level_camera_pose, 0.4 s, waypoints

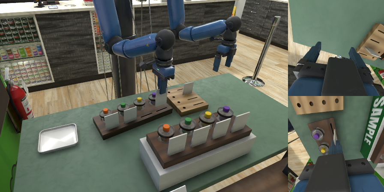R 83 453 707, 1 100 0, 49 -1 -87, 3. L 430 454 954, 0 100 0, -83 0 -56, 94. Base. Camera 1466, 1 56 83, 100 -1 0
R521613427501600500549499413003 L608614489500600500417500444094 B500500500

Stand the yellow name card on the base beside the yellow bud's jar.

R505620422500600500551500414000 L607614488500600500417500444094
